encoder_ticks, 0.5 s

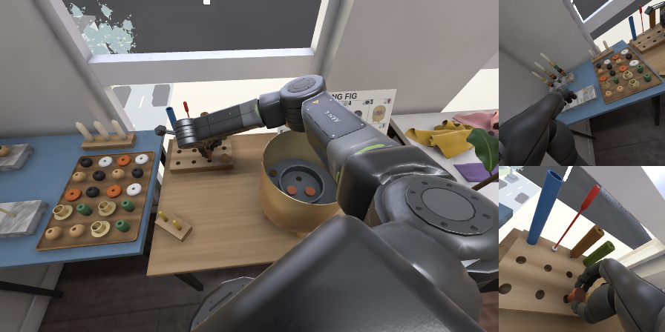R joints 77 30 -103 81 43 -81 112, 561 -226 87, 0 -2 -100, 66 -75 1, 19, tips 15 29 124, 24 62 125, 6 63 125, -10 40 60, -21 40 55. L joints 100 97 -85 121 90 -65 11, 373 403 339, 0 0 -100, -97 26 0, 96, tips 14 31 112, 21 -124 112, 4 -125 113, -13 -125 110, -29 -121 89. Torso joints 313. Base. Head -36 52. Camera 66 -43 676, 48 -37 -80, -59 -81 2
2923,2393,881,2970,2537,1127,3327,19,15,29,124,24,62,125,6,63,125,-10,40,60,-21,40,55,3184,3148,1079,3427,3066,1304,2174,96,14,31,112,21,-124,112,4,-125,113,-13,-125,110,-29,-121,89,313,0,0,2048,1638,2637

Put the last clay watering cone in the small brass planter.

3076,2594,907,3261,2596,1113,3151,4,17,52,116,22,50,121,5,53,121,-10,41,57,-21,41,52,3186,3149,1082,3426,3069,1300,2173,96,15,31,112,21,-124,111,4,-125,113,-13,-125,110,-29,-121,88,311,0,0,2048,1639,2637
